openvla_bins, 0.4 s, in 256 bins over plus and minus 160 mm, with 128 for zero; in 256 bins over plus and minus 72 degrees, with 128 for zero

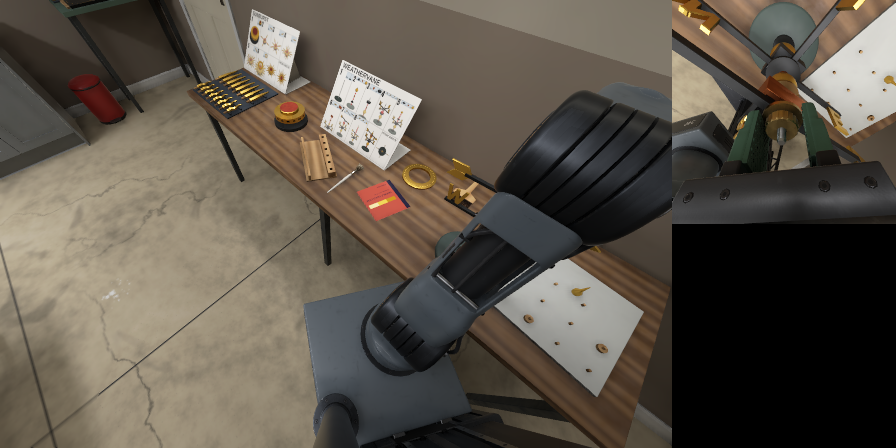R 444 -66 572, 0 53 85, 100 -7 4, 36. Base. Camera 786, 0 -54 -84

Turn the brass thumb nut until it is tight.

128 128 128 128 84 59 97 128 128 128
